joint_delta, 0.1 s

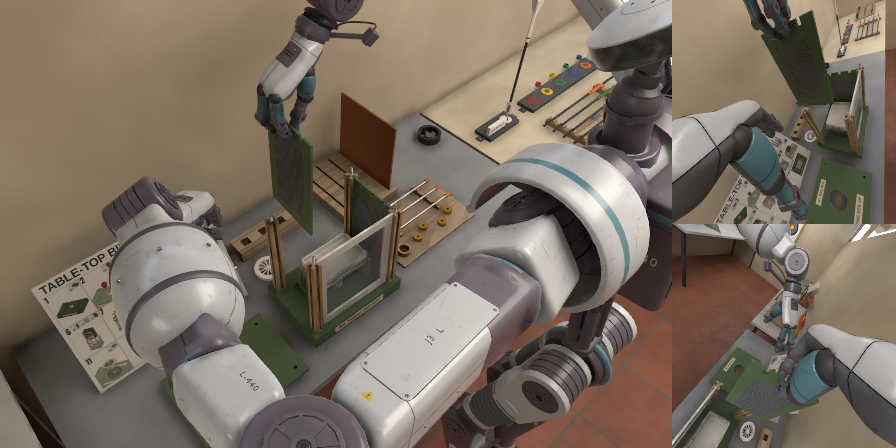R joints 127 11 -102 101 118 -42 -6, 500 282 555, 5 2 -100, 2 100 2, 0, tips 22 47 153, 30 67 154, 6 67 155. L joints 56 104 -52 115 121 -53 -41, 457 519 427, 0 0 -100, -71 71 0, 119, tips 22 14 152, 30 -130 154, 6 -130 154. Torso joints 562. Base. Camera -192 769 1241, 50 -43 -75, -66 -75 0

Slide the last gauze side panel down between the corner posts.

R524478513510492508546500t503523491i499486494m501492496 L501501501501500501500500 B500500500
